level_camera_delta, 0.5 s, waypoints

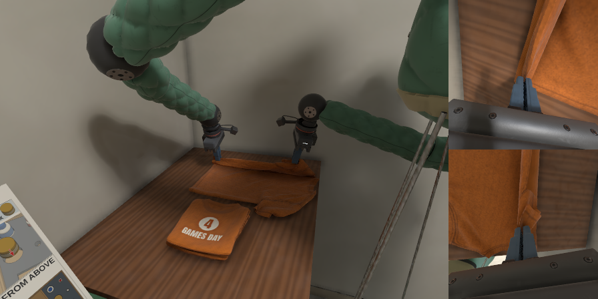R 242 407 884, -15 96 22, 13 -20 97, 3. L -42 450 1024, 11 95 29, -33 31 -89, 3. Base. Camera 501, -1 38 93, 100 4 0

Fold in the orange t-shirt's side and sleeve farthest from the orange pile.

R493518480508483499499 L496508490511500496498 B500500500
